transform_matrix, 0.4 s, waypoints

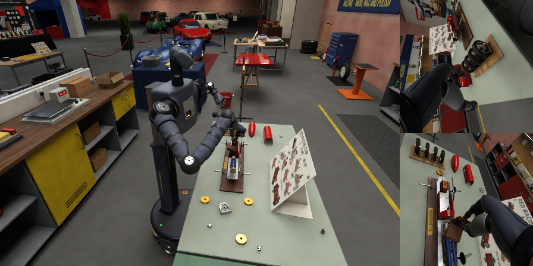R 422 -16 213, 0 -1 -100, 30 95 -1, 0, tips 16 36 124, 16 56 125, 6 45 63, -10 43 56, -22 42 51. L 146 535 148, 50 30 -81, -50 87 1, 44, tips 15 -6 125, 15 -87 126, 6 -43 74, -10 -40 66, -21 -40 59. Base. Camera 728 -1092 892, -39 78 -49, 90 43 -3
right matrix: -0.953 0.304 0.000 0.422 0.304 0.953 -0.006 -0.016 -0.002 -0.006 -1.000 0.213; gripper: 0.000; thumb: 0.016 0.036 0.124; index: 0.016 0.056 0.125; middle: 0.006 0.045 0.063; ring: -0.010 0.043 0.056; little: -0.022 0.042 0.051
left matrix: -0.710 -0.497 0.498 0.146 -0.398 0.868 0.299 0.535 -0.581 0.014 -0.814 0.148; gripper: 0.044; thumb: 0.015 -0.006 0.125; index: 0.015 -0.087 0.126; middle: 0.006 -0.043 0.074; ring: -0.010 -0.040 0.066; little: -0.021 -0.040 0.059
base: 0.000 0.000 0.000

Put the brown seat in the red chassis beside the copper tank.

right matrix: -0.985 -0.170 -0.002 0.386 -0.170 0.985 -0.001 0.105 0.002 -0.001 -1.000 0.192; thumb: 0.018 0.051 0.119; index: 0.018 0.043 0.120; ring: -0.011 0.043 0.056; little: -0.022 0.041 0.051
left matrix: -0.710 -0.497 0.499 0.145 -0.398 0.868 0.298 0.535 -0.581 0.013 -0.814 0.148; thumb: 0.015 -0.007 0.125; ring: -0.010 -0.041 0.065; little: -0.022 -0.040 0.059
